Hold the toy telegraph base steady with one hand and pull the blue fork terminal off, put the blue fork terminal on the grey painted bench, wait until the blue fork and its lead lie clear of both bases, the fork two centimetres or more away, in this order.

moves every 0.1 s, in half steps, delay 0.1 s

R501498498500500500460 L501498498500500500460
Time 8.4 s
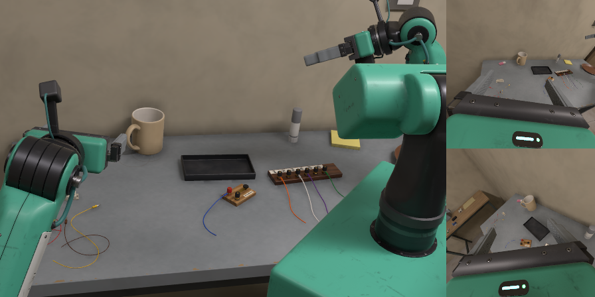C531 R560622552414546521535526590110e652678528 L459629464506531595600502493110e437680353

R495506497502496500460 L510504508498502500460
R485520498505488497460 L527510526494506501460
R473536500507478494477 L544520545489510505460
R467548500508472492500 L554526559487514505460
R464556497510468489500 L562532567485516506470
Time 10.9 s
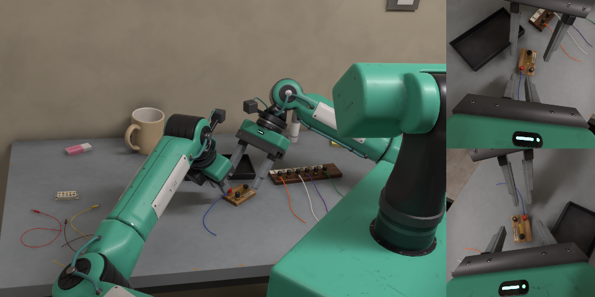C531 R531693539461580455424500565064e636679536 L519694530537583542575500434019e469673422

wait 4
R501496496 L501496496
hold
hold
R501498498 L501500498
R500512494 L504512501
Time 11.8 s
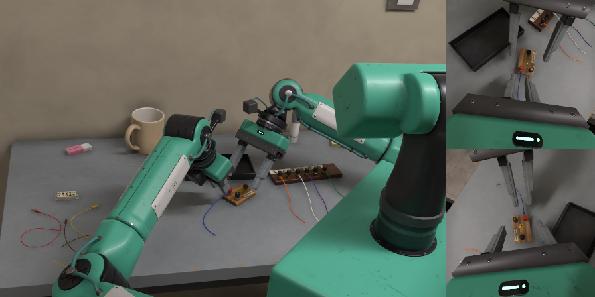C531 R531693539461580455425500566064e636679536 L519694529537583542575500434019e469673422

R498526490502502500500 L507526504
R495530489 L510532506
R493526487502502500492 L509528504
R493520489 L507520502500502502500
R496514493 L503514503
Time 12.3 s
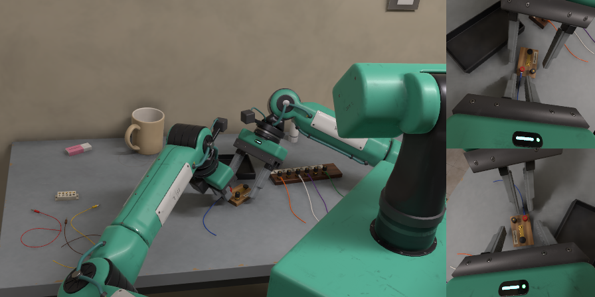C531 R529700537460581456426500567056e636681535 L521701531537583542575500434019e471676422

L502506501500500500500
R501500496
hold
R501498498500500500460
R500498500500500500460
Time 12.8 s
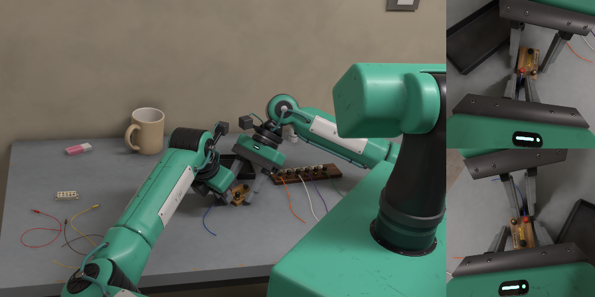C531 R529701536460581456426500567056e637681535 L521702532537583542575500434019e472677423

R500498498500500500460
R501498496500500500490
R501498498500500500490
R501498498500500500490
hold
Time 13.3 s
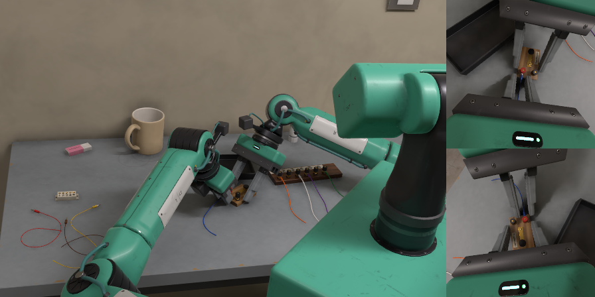C531 R529701536460581456426500567044e637681535 L521702531537583542575500434019e472677423

hold
hold
hold
L501498498500500500495
L501500496500500500482
hold
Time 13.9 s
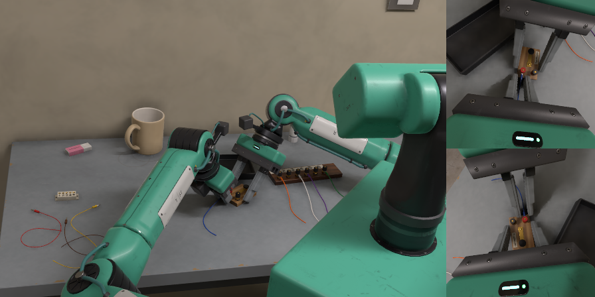C531 R529701536460581456426500567044e637681535 L521702531537583542575500434003e472677423

hold
L499498496
L496498493
L493498489
L491498488
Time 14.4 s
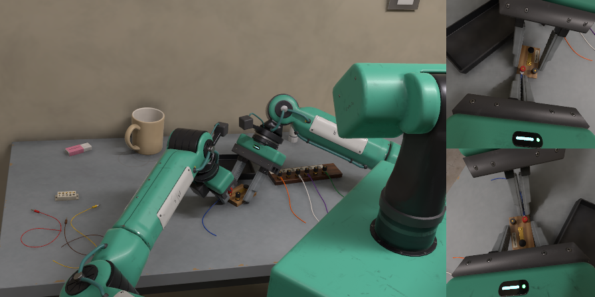C531 R529701536460581456426500567044e637681535 L520702530537583542575500434003e471677422

L490498486
L490498486
L490498486
L493498487
L496496493
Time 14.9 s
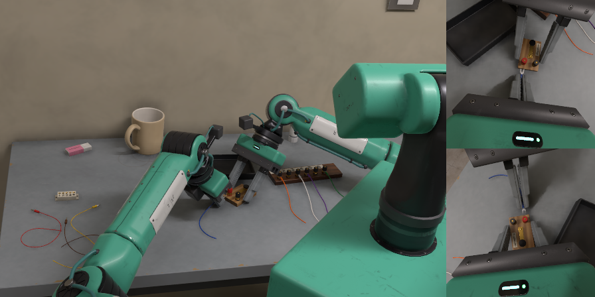C531 R529701536460581456426500567044e637681535 L518703527537583542575500434003e468678419

hold
hold
hold
L488500493488500511500
L474500488477500522500e512458530
L468500487471500526500
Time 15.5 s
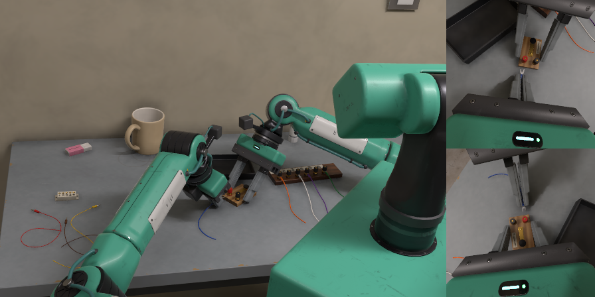C531 R529701536460581456426500567044e637681535 L515703526531589535575500434003e469673422

L468504487471500526500
L477504489476500520500
L485504491485500514500
L492502494494500508500
hold
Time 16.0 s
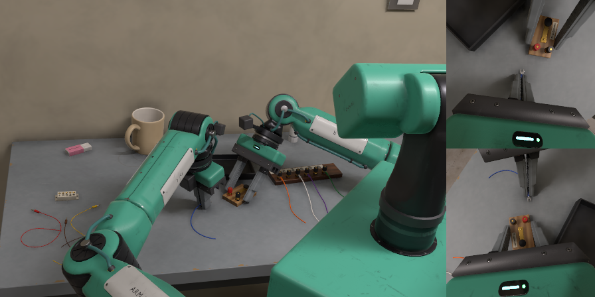C531 R529701536460581456426500567044e637682535 L509704525516597518575500434003e472665427

hold
hold
hold
R500498498500500500516 L501502498500500500515
hold
hold
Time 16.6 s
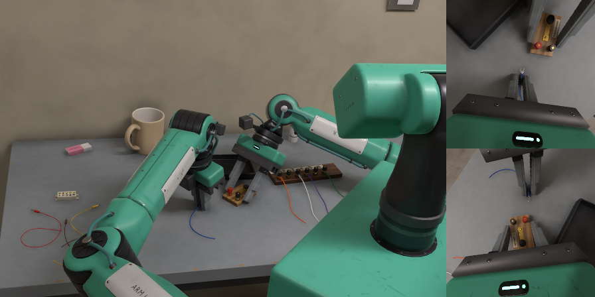C531 R529701536460581456426500567044e636682535 L509704525516597518575500434017e472665427

hold
L503502495
hold
hold
hold
R502492500500500500506 L503498495500500500507
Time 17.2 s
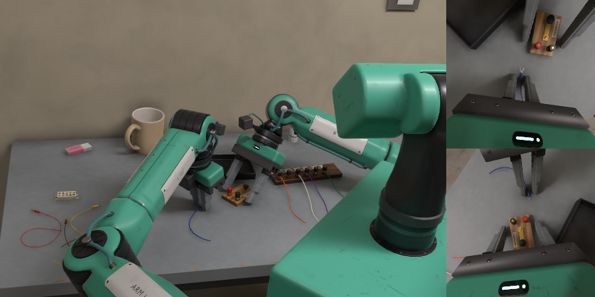C531 R529701536460581456426500567060e637682535 L509704525515597518575500434017e472665427

R508474506 L500480492503500495500
R516454517500500500504 L497456488508500492518
R528436530 L492432475514500488500
R538428544500500500503 L489422464517500485513
R548430558 L485424448518500483500
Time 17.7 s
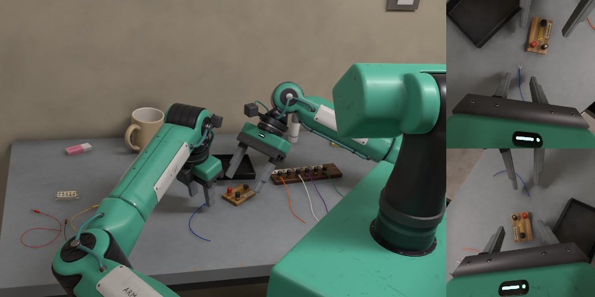C531 R533691541460580456426500567073e639675537 L508694521522595525575500434050e464664421

R551438566500500500504 L484430436520500483513e446524439
R552450567 L483440432518500483500e451530436
R549462564502500500503 L484452434515502486513e460530440
R542476553 L488466445512502489500
R532484539 L491478457508500490500
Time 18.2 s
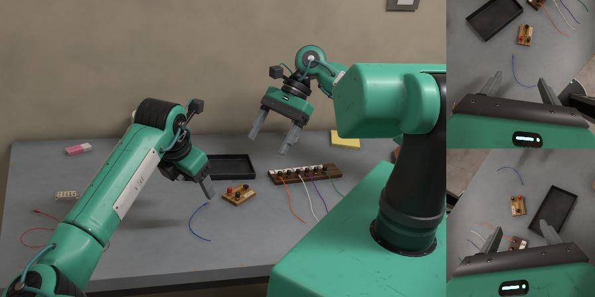C531 R546677559460580456426499567080e643665538 L504678505534585539575501434080e452670405

R519492520 L496488474505500495500
hold
hold
hold
hold
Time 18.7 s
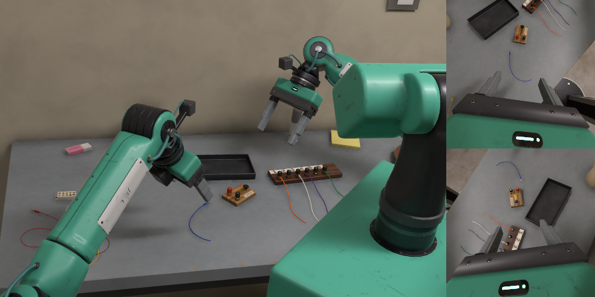C531 R550676563460581456426500567080e644664538 L503676501537583542575500434080e450672402

hold
hold
hold
hold
hold
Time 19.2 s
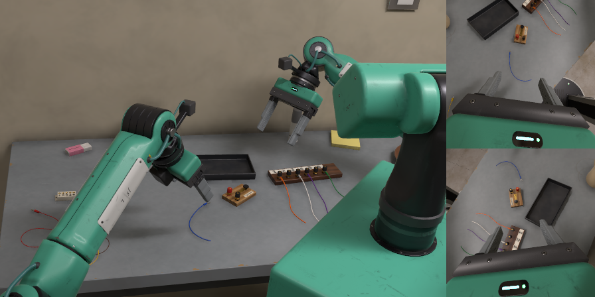C531 R550676563460581456426500567080e644664538 L503676501537583542575500434080e450672402

hold
hold
hold
hold
hold
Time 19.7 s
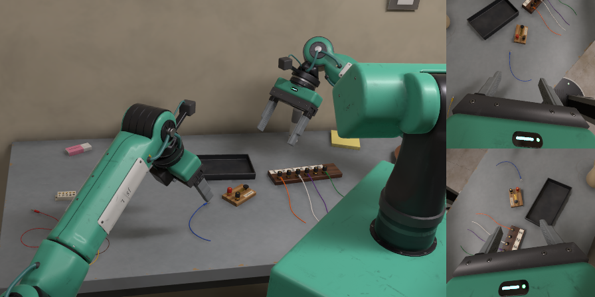C531 R550676563460581456426500567080e644664538 L503676501537583542575500434080e450672402

hold
hold
hold
hold
hold
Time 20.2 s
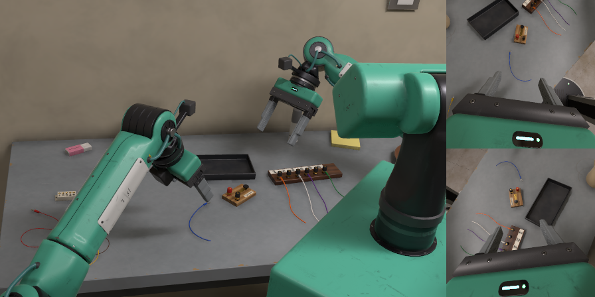C531 R550676563460581456426500567080e644664538 L503676501537583542575500434080e450672402

hold
hold
hold
hold
hold
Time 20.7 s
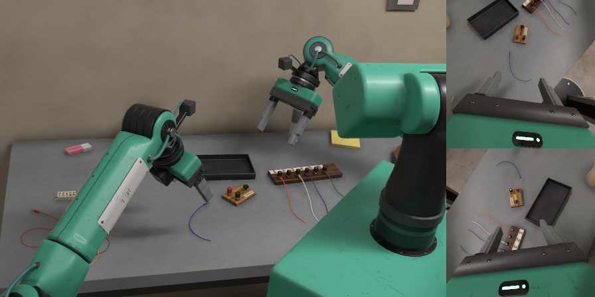C531 R550676563460581456426500567080e644664538 L503676501537583542575500434080e450672402

hold
hold
hold
hold
hold
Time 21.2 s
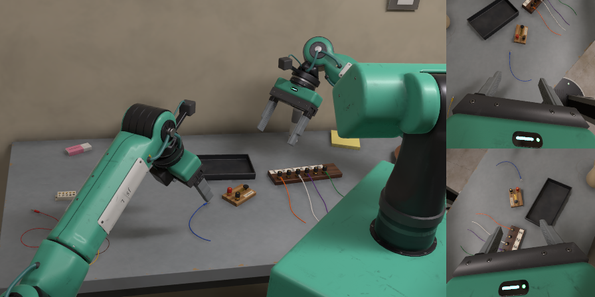C531 R550676563460581456426500567080e644664538 L503676501537583542575500434080e450672402

hold
hold
hold
hold
hold
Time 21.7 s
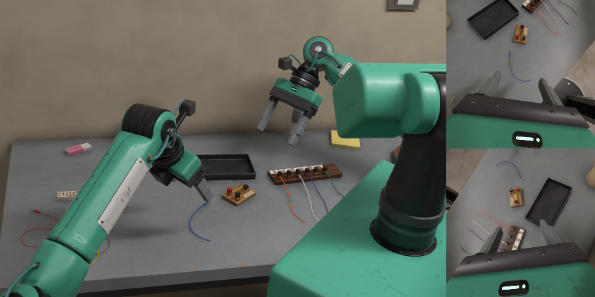C531 R550676563460581456426500567080e644664538 L503676501537583542575500434080e450672402

hold
hold
hold
hold
hold
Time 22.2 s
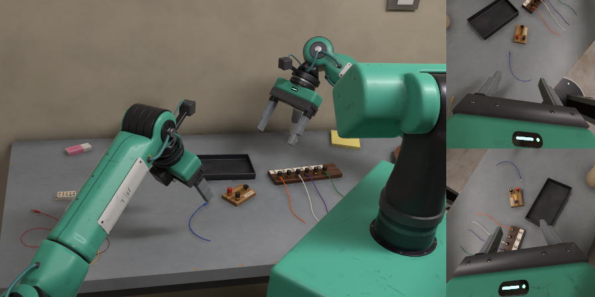C531 R550676563460581456426500567080e644664538 L503676501537583542575500434080e450672402

done
